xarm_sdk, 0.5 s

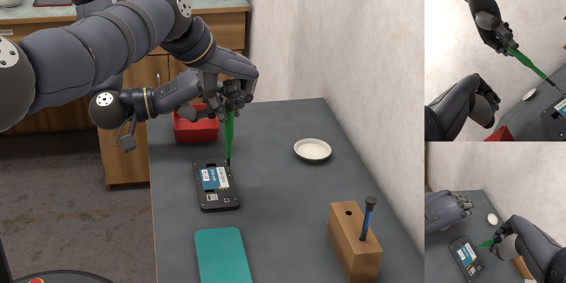R 479 -84 1022, 6 -4 -100, 79 61 3, 1, tips 16 37 124, 15 61 125, 7 45 63, -10 43 56, -22 42 51. L 474 33 961, 83 26 -49, -51 2 -86, 0, tips 21 -44 81, 17 -48 124, 6 -44 74, -10 -40 66, -23 -38 60. Base. Camera 509 -868 1489, -6 83 -56, 100 7 -1
right.set_servo_cartesian([478.5, -83.5, 1022.4, 178.5, 3.9, 127.8])
right.set_gripper_position(11)
right.move_thumb(15.6, 36.7, 124.1)
right.move_index(15.4, 61.4, 124.7)
right.move_middle(6.7, 44.7, 63.1)
right.move_ring(-9.8, 43.1, 56.1)
right.move_little(-21.8, 41.5, 50.9)
left.set_servo_cartesian([473.8, 33.4, 961.2, -119.8, 8.5, -77.7])
left.set_gripper_position(0)
left.move_thumb(21.1, -44.0, 80.6)
left.move_index(17.2, -47.9, 124.4)
left.move_middle(6.1, -43.7, 74.1)
left.move_ring(-10.2, -40.4, 66.4)
left.move_little(-22.6, -38.3, 60.1)
base.move(0.0, 0.0, 0.0)

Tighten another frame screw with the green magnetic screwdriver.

right.set_servo_cartesian([481.8, -84.2, 1024.0, 178.0, 3.4, 168.6])
right.set_gripper_position(0)
right.move_thumb(17.9, 54.2, 117.8)
right.move_index(18.4, 43.9, 118.7)
right.move_middle(6.7, 44.8, 63.1)
right.move_ring(-10.0, 42.4, 55.7)
right.move_little(-21.2, 40.8, 51.5)
left.set_servo_cartesian([474.1, 34.1, 960.9, -119.8, 8.5, -77.7])
left.move_thumb(21.1, -43.9, 80.6)
left.move_index(16.8, -47.8, 125.0)
left.move_middle(5.9, -43.9, 74.8)
left.move_ring(-9.9, -40.3, 66.1)
left.move_little(-22.6, -38.4, 60.0)
base.move(0.2, -0.1, 0.0)
